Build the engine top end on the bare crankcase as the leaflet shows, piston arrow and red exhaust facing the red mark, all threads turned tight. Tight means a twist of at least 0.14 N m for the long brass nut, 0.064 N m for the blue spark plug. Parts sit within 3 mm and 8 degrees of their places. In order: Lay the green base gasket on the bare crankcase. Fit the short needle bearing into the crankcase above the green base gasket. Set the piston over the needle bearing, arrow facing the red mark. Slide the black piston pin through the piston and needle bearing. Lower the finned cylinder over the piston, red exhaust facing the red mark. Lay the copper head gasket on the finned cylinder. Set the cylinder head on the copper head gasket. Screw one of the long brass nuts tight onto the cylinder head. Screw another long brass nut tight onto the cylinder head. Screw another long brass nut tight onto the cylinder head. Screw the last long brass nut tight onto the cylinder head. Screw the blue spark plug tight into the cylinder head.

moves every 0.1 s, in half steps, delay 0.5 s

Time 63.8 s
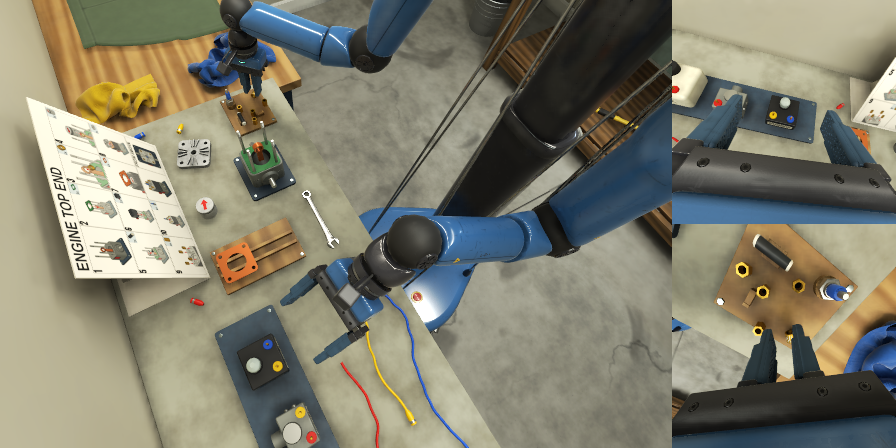C566 R448702440499600495404500527022e524642416 L491652268432559456446500584094e603647312

hold
hold
R500500500
R500502500
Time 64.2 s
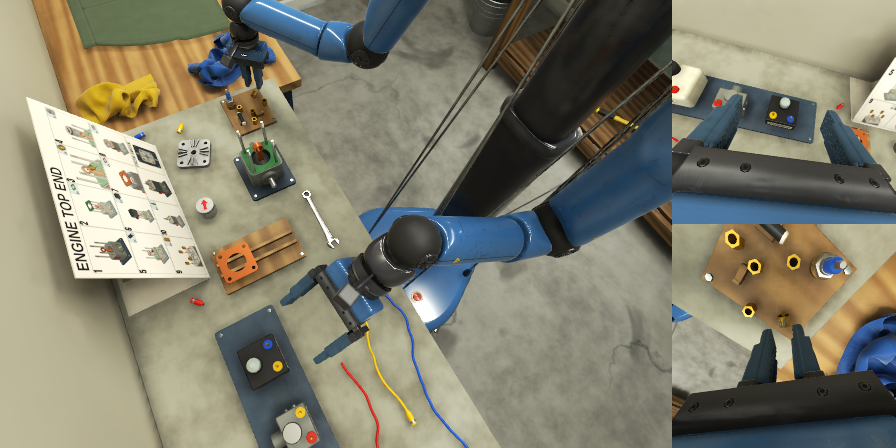C566 R448702446499600495403500523022e522642418 L491652269432559456446500584094e603647312

R501512503500502500500
R501522503500504500500
R501526503
R501524503501502503500
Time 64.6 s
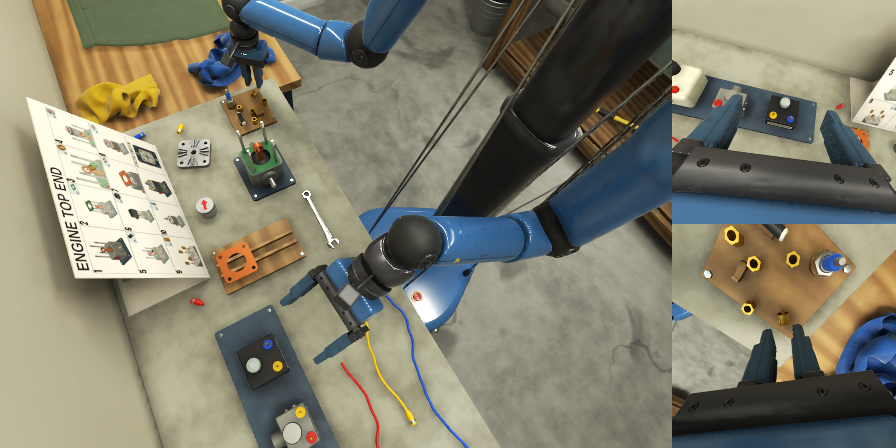C566 R448702446499600495403500522022e522642418 L491652268432559456446500584094e603647312

R499522502
R499518502500500500500
R499508502
hold
